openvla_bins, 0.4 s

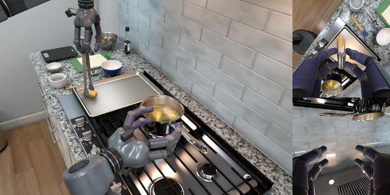R 45 76 694, 67 -39 63, -74 -41 53, 83, tips 22 -51 176, 22 51 176, -22 51 176, -22 -51 176. L -245 -208 1041, -7 81 59, 32 -54 78, 19, tips 22 19 178, 22 -20 177, -22 -17 175, -22 18 175. Camera 744, 4 -81 -58

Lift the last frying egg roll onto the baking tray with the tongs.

128 128 128 128 128 128 139 128 128 128 128 128 128 128 128 128 128 128 128 148 106 102 127 136 135 7 128 128 128 128 128 128 128 128 128 128 128 128
